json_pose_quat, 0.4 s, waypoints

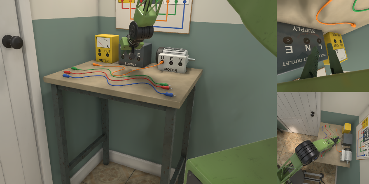R 1102 11 86, 80 5 -59, -6 100 0, 24. Base. Camera -90 436 336, 86 -37 -35, -39 -92 3
{"arm": {"position": [1.102, 0.011, 0.086], "rotation": [0.452, -0.027, 0.892, 0.013], "gripper": 0.024}, "base": [0.000, 0.000, 0.000]}

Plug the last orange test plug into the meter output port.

{"arm": {"position": [1.163, 0.095, 0.067], "rotation": [0.430, -0.225, 0.867, 0.114]}}
